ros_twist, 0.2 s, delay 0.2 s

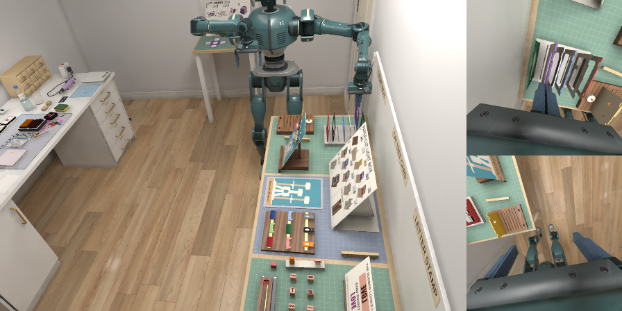R 407 -88 407, 0 0 -100, 0 -100 0, 110. L 515 475 209, 1 -1 -100, 1 -100 1, 2. Base. Camera 2141 245 1283, -73 -22 -65, -17 98 -13

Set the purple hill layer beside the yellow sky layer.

right_twist: {linear: {x: 0.000, y: 0.000, z: 0.000}, angular: {x: 0.00, y: 0.00, z: 0.00}}
right_gripper: {position: 0.110}
left_twist: {linear: {x: -0.078, y: -0.199, z: 0.084}, angular: {x: 0.01, y: -0.05, z: 0.00}}
left_gripper: {position: 0.003}
cmd_vel: {linear: {x: 0.000, y: 0.000}, angular: {z: 0.00}}
